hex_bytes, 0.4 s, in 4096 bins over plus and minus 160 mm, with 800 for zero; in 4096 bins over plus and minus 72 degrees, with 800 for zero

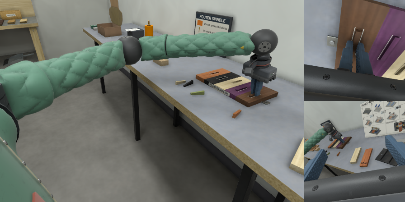R 398 130 -4, 38 7 92, 88 28 -39, 110. L 416 390 726, 16 98 9, -48 0 88, 8. Base. Camera 1245, -1 51 86, 100 1 0

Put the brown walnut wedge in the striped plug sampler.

7FE8058088008008000007FC8027F0800800800FFF800800800
